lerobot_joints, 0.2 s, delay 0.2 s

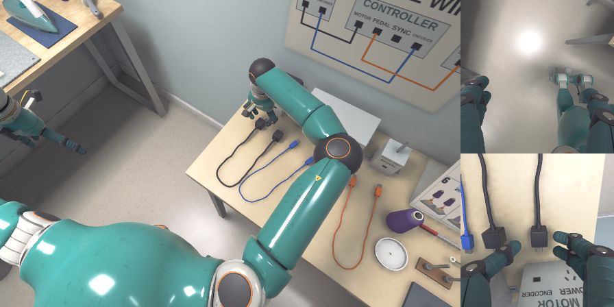R joints 126 59 -92 80 102 -82 -16, 616 -182 62, 4 -3 -100, 46 89 -1, 44, tips 0 -31 146, 12 30 147, -12 30 147. L joints 38 109 37 125 -48 112 -31, 304 318 247, 0 0 -100, 0 -100 0, 126, tips 0 75 145, 12 -74 147, -12 -74 147. Torso joints 338. Base. Camera 127 -234 807, 40 15 -90, 24 -97 -6
{"right_j1.pos": 125.9, "right_j2.pos": 58.7, "right_j3.pos": -92.0, "right_j4.pos": 80.0, "right_j5.pos": 101.7, "right_j6.pos": -81.8, "right_j7.pos": -15.8, "right_grip.pos": 35, "right_thumb_x.pos": 0.0, "right_thumb_y.pos": -31.3, "right_thumb_z.pos": 145.5, "right_index_x.pos": 11.5, "right_index_y.pos": 29.7, "right_index_z.pos": 146.5, "right_middle_x.pos": -11.5, "right_middle_y.pos": 29.7, "right_middle_z.pos": 146.5, "left_j1.pos": 38.2, "left_j2.pos": 109.3, "left_j3.pos": 36.8, "left_j4.pos": 125.4, "left_j5.pos": -48.3, "left_j6.pos": 111.7, "left_j7.pos": -30.8, "left_grip.pos": 100, "left_thumb_x.pos": 0.0, "left_thumb_y.pos": 75.1, "left_thumb_z.pos": 145.4, "left_index_x.pos": 11.5, "left_index_y.pos": -74.1, "left_index_z.pos": 146.5, "left_middle_x.pos": -11.5, "left_middle_y.pos": -74.1, "left_middle_z.pos": 146.5, "t1.pos": 338.1, "forward.pos": 0.0, "left.pos": 0.0, "turn_left.pos": 0.0}

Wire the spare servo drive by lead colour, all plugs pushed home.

{"right_j1.pos": 123.5, "right_j2.pos": 57.4, "right_j3.pos": -92.4, "right_j4.pos": 79.8, "right_j5.pos": 99.9, "right_j6.pos": -79.7, "right_j7.pos": -13.6, "right_grip.pos": 17, "right_thumb_x.pos": 0.0, "right_thumb_y.pos": -14.2, "right_thumb_z.pos": 142.0, "right_index_x.pos": 11.5, "right_index_y.pos": 17.0, "right_index_z.pos": 144.2, "right_middle_x.pos": -11.5, "right_middle_y.pos": 17.0, "right_middle_z.pos": 144.2, "left_j1.pos": 38.3, "left_j2.pos": 109.3, "left_j3.pos": 36.8, "left_j4.pos": 125.4, "left_j5.pos": -48.3, "left_j6.pos": 111.7, "left_j7.pos": -30.8, "left_grip.pos": 100, "left_thumb_x.pos": 0.0, "left_thumb_y.pos": 75.1, "left_thumb_z.pos": 145.4, "left_index_x.pos": 11.5, "left_index_y.pos": -74.1, "left_index_z.pos": 146.5, "left_middle_x.pos": -11.5, "left_middle_y.pos": -74.1, "left_middle_z.pos": 146.5, "t1.pos": 338.1, "forward.pos": -0.1, "left.pos": 0.0, "turn_left.pos": 0.0}
